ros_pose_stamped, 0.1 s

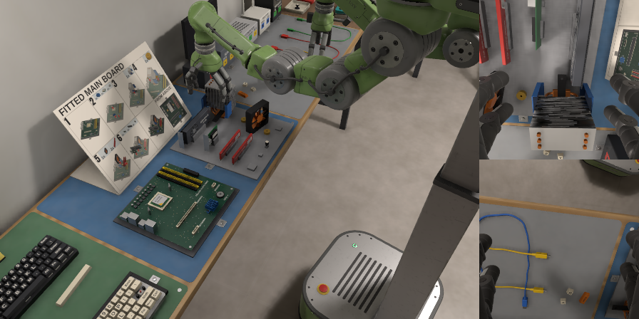R 479 -237 184, 0 0 -100, -34 94 0, 126, tips 18 -74 147, 18 74 147, -18 74 147, -18 -74 147. L 649 150 156, 0 0 -100, 97 24 0, 99, tips 18 57 147, 18 -57 147, -18 -57 147, -18 57 147. Base. Camera -146 958 930, 46 -56 -69, -78 -63 -2
right_pose: {position: {x: 0.4791, y: -0.2369, z: 0.1840}, orientation: {x: 0.175, y: -0.985, z: 0.001, w: 0.001}}
right_gripper: {position: 0.1261}
right_thumb: {thumb_x: 0.0184, thumb_y: -0.0738, thumb_z: 0.1467}
right_index: {index_x: 0.0184, index_y: 0.0736, index_z: 0.1467}
right_middle: {middle_x: -0.0184, middle_y: 0.0736, middle_z: 0.1467}
right_ring: {ring_x: -0.0184, ring_y: -0.0736, ring_z: 0.1467}
left_pose: {position: {x: 0.6491, y: 0.1496, z: 0.1558}, orientation: {x: 0.617, y: 0.787, z: -0.002, w: 0.000}}
left_gripper: {position: 0.0987}
left_thumb: {thumb_x: 0.0184, thumb_y: 0.0574, thumb_z: 0.1469}
left_index: {index_x: 0.0184, index_y: -0.0572, index_z: 0.1470}
left_middle: {middle_x: -0.0184, middle_y: -0.0572, middle_z: 0.1471}
left_ring: {ring_x: -0.0184, ring_y: 0.0573, ring_z: 0.1468}
base: {forward: 0.0000, left: 0.0000, turn_left: 0.000}

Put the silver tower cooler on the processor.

right_pose: {position: {x: 0.4791, y: -0.2371, z: 0.1840}, orientation: {x: 0.175, y: -0.985, z: 0.001, w: 0.001}}
left_pose: {position: {x: 0.6604, y: 0.1156, z: 0.1600}, orientation: {x: 0.616, y: 0.788, z: -0.002, w: 0.001}}
left_gripper: {position: 0.1058}
left_thumb: {thumb_x: 0.0184, thumb_y: 0.0622, thumb_z: 0.1469}
left_index: {index_x: 0.0184, index_y: -0.0624, index_z: 0.1470}
left_middle: {middle_x: -0.0184, middle_y: -0.0624, middle_z: 0.1471}
left_ring: {ring_x: -0.0184, ring_y: 0.0625, ring_z: 0.1468}
